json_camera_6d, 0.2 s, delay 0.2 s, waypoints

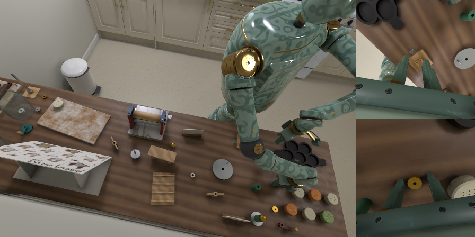R 520 340 1003, -8 48 87, 99 15 1, 46. L 477 100 910, -8 48 88, -87 40 -30, 28. Base. Camera 1014, 8 -48 -87
{"right": {"position": [0.520, 0.340, 1.003], "rotation": [0.123, -0.864, 0.488, 0.989, 0.147, 0.011], "gripper": 0.046}, "left": {"position": [0.477, 0.100, 0.910], "rotation": [0.489, 0.785, -0.381, -0.869, 0.397, -0.296], "gripper": 0.028}, "base": [0.000, 0.000, 0.000]}

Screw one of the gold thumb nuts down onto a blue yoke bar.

{"right": {"position": [0.520, 0.340, 1.002], "rotation": [0.121, -0.863, 0.491, 0.989, 0.145, 0.012], "gripper": 0.046}, "left": {"position": [0.477, 0.100, 0.910], "rotation": [0.497, 0.780, -0.381, -0.864, 0.404, -0.300], "gripper": 0.028}, "base": [0.000, 0.001, 0.001]}
